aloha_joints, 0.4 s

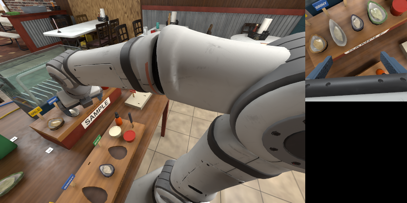R joints -37 -14 119 -12 46 22, 414 222 174, 47 17 -87, 34 -94 1, 110. Torso joints 261. Base. Camera -1 115 498, 67 -31 -68, -42 -91 0
[-0.638, -0.237, 2.074, -0.204, 0.810, 0.388, 1.00, 0.261, 0.000, 0.000, 0.000]

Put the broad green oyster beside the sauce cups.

[-0.708, -0.211, 2.022, -0.222, 0.872, 0.448, 1.00, 0.261, 0.000, 0.000, 0.000]
